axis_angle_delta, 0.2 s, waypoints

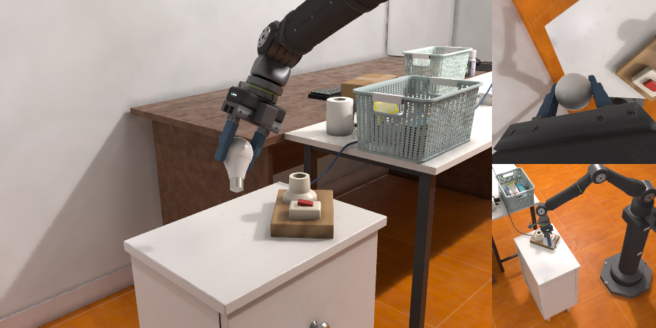R 53 706 161, -48 10 -87, 87 -8 -49, 55. Camera -519 27 450, 63 71 -32, 74 -67 -4

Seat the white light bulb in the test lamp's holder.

position: 3.8 0.0 0.8; rotation: 0.68 -0.20 0.70 15.0; gripper: 5.2
